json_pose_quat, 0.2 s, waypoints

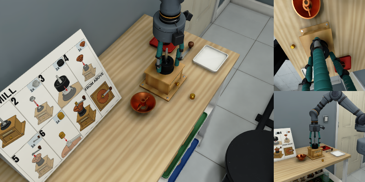R 544 236 117, 0 -1 -100, 88 48 -1, 67. Camera 220 864 864, 35 -49 -80, -82 -58 -1
{"arm": {"position": [0.544, 0.236, 0.117], "rotation": [0.001, 0.509, 0.861, -0.005], "gripper": 0.067}}

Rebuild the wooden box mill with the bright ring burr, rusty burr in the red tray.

{"arm": {"rotation": [-0.002, 0.277, 0.961, -0.003]}}
